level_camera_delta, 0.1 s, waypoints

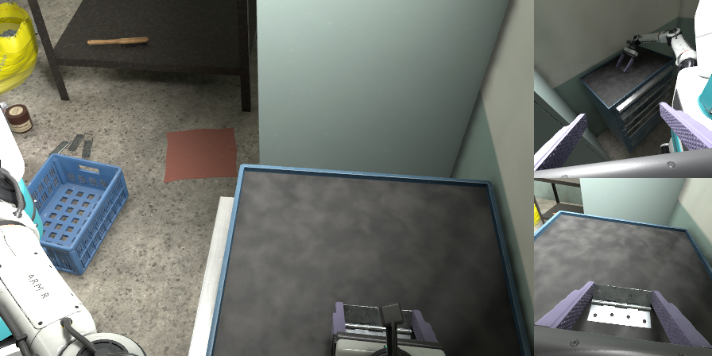R 160 754 424, 9 61 79, 99 0 -12, 101. L -387 361 855, 64 59 -49, -64 6 -76, 128. Camera 780, 0 73 68, 100 0 0

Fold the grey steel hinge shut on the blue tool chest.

R500502496515500498517 L501501500500500500500
